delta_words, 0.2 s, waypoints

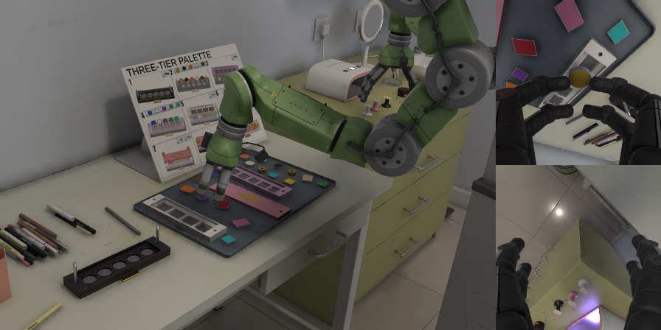R 425 511 1522, 0 100 0, -100 0 -2, 126, tips 18 -74 147, 18 74 147, -18 74 147, -18 -74 147. L -45 608 1088, -25 97 2, -7 0 -100, 19, tips 18 19 131, 18 -17 131, -18 -13 129, -18 13 129. Base. Camera 695, 3 44 90, 100 -6 0

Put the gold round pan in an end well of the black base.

R right 0 L left 42 up 2 near 41 ccw 9 close 14t500498499i500503498m500499500r500501500
